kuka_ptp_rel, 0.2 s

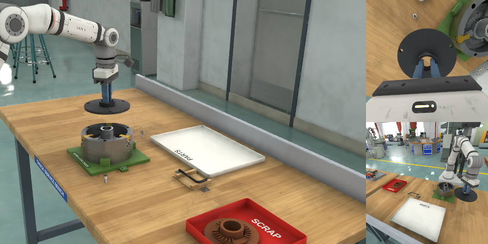R joints -25 29 78 0 73 68, 596 248 134, 0 0 -100, -68 -73 0, 16. Torso joints 347. Camera 98 -1075 580, 49 80 -35, 86 -51 4

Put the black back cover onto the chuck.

PTP_REL {A1 3.54, A2 -5.09, A3 7.38, A4 0.03, A5 -2.32, A6 -0.01}
GRIP(31.9)
